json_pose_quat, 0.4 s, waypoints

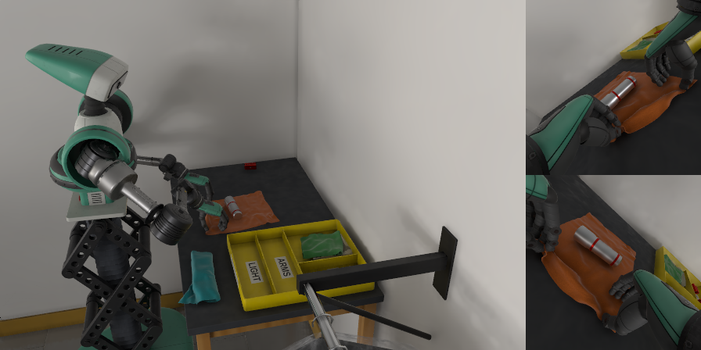R 362 -22 15, 0 3 -100, 99 14 0, 36, tips 15 21 124, 21 72 125, 4 72 125, -13 73 122, -28 75 109. L 353 143 28, 22 -21 -95, -94 23 -27, 0, tips 15 -42 125, 21 -55 126, 3 -49 126, -13 -47 121, -28 -49 109. Base. Camera 246 -1619 1069, 17 87 -47, 98 -20 -3
{"right": {"position": [0.362, -0.022, 0.015], "rotation": [0.009, -0.656, -0.755, -0.011], "gripper": 0.036, "thumb": [0.015, 0.021, 0.124], "index": [0.021, 0.072, 0.125], "middle": [0.004, 0.072, 0.125], "ring": [-0.013, 0.073, 0.122], "little": [-0.028, 0.075, 0.109]}, "left": {"position": [0.353, 0.143, 0.028], "rotation": [0.025, -0.601, 0.784, -0.150], "gripper": 0.000, "thumb": [0.015, -0.042, 0.125], "index": [0.021, -0.055, 0.126], "middle": [0.003, -0.049, 0.126], "ring": [-0.013, -0.047, 0.121], "little": [-0.028, -0.049, 0.109]}, "base": [0.000, 0.000, 0.000]}

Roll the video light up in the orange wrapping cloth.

{"right": {"position": [0.363, -0.022, 0.012], "rotation": [0.009, -0.656, -0.755, -0.010], "gripper": 0.027, "thumb": [0.015, 0.026, 0.124], "index": [0.021, 0.067, 0.125], "middle": [0.004, 0.068, 0.125], "ring": [-0.013, 0.067, 0.122], "little": [-0.028, 0.070, 0.109]}, "left": {"position": [0.354, 0.143, 0.027], "thumb": [0.017, -0.064, 0.116], "index": [0.020, -0.043, 0.121], "middle": [0.004, -0.042, 0.123], "ring": [-0.013, -0.046, 0.121]}}
